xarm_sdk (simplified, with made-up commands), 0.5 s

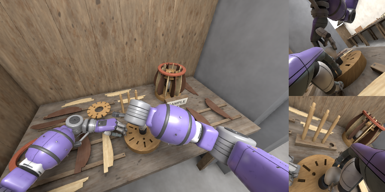R 476 -13 108, 0 -1 -100, 95 -31 0, 37, tips 14 17 124, 24 69 126, 5 69 125, -10 43 56. L 462 98 40, 6 -57 -82, -8 82 -57, 18, tips 15 -30 124, 24 -63 126, 6 -63 125, -10 -40 66. Base. Camera 147 -4 558, 77 -4 -64, -5 -100 0
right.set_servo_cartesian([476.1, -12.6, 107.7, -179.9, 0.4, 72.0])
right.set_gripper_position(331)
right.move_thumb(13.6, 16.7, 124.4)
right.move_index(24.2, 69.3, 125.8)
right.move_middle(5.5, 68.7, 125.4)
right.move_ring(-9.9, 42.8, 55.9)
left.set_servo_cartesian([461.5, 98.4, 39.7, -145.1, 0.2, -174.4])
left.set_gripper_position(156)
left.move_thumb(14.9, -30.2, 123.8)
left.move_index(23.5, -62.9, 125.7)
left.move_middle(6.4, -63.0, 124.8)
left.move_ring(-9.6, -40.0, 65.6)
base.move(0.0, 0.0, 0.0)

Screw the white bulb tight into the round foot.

right.set_servo_cartesian([475.6, -11.3, 107.6, -179.9, 0.5, 70.7])
right.set_gripper_position(208)
right.move_thumb(14.8, 19.0, 124.4)
right.move_index(23.6, 68.7, 125.7)
right.move_middle(5.4, 67.7, 125.4)
right.move_ring(-9.9, 42.0, 56.4)
left.set_servo_cartesian([461.6, 98.3, 38.7, -145.2, 0.2, -174.4])
left.set_gripper_position(151)
left.move_thumb(14.7, -30.1, 123.8)
left.move_index(23.5, -62.8, 125.7)
left.move_middle(6.3, -60.6, 124.3)
left.move_ring(-9.7, -40.8, 65.3)
base.move(0.0, -0.1, 0.0)
